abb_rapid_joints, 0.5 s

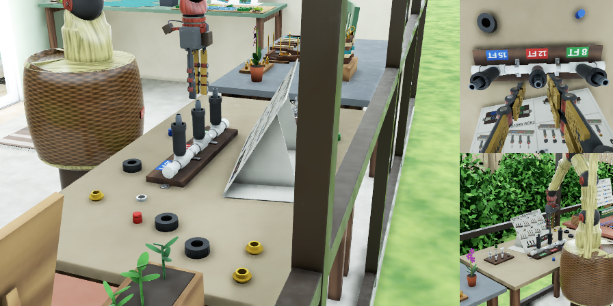R joints 37 7 33 99 0 40 -21, 435 -307 206, 0 0 -100, 27 96 0, 39. Torso joints 274. Base. Camera 651 -1793 633, -8 92 -38, 100 8 -1
MoveAbsJ [37.1,7.4,33.2,99.0,-0.2,40.1,-21.4], vmax, fine, tool0;
g_MoveTo 38.8;
Set_torso [274.4];
Set_base [0.0,0.0,0.0];

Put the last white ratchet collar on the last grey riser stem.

MoveAbsJ [48.8,6.1,32.5,99.7,-0.2,41.6,-33.1], vmax, fine, tool0;
g_MoveTo 41.8;
Set_base [0.0,0.1,0.0];
